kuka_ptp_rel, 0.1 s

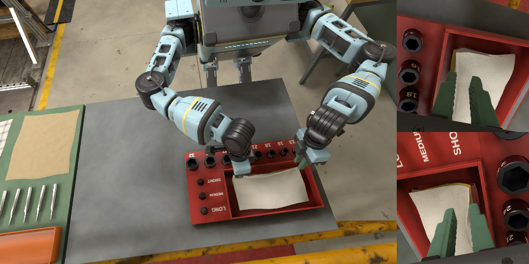R joints 133 24 -89 77 -93 84 -37, 658 -120 89, 25 8 -97, -97 1 -25, 18. L joints 134 20 -90 76 -94 84 -35, 657 93 90, 27 -5 -96, 96 0 27, 18. Torso joints 275. Base. Camera 802 -240 775, -42 0 -91, 13 99 -6

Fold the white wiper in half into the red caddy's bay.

R: PTP_REL {A1 0.64, A2 -0.46, A3 0.42, A4 -0.99, A5 1.20, A6 1.50, A7 -0.47}
L: PTP_REL {A1 0.65, A2 -0.20, A3 0.51, A4 -0.63, A5 1.05, A6 1.28, A7 -0.53}
